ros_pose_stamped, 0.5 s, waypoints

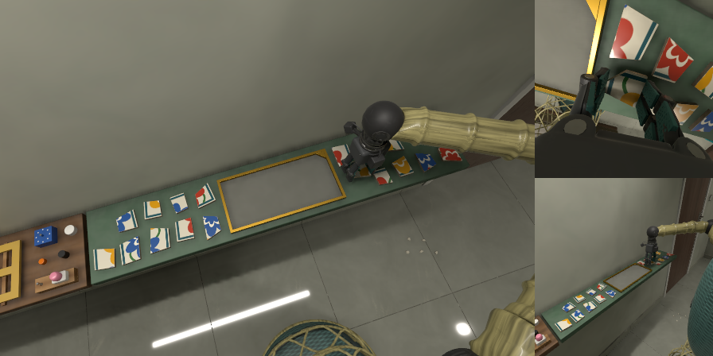R 592 -325 43, 0 0 -100, -5 -100 0, 56. Base. Camera 320 42 856, 39 -13 -91, -39 -92 -4
pose: {position: {x: 0.5925, y: -0.3249, z: 0.0431}, orientation: {x: 1.000, y: -0.023, z: -0.002, w: 0.000}}
gripper: {position: 0.0557}
base: {forward: 0.0000, left: 0.0000, turn_left: 0.000}

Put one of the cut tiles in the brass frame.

pose: {position: {x: 0.6116, y: -0.3010, z: 0.0614}, orientation: {x: 0.974, y: -0.227, z: -0.002, w: -0.001}}
gripper: {position: 0.0513}
base: {forward: 0.0000, left: 0.0000, turn_left: -0.001}
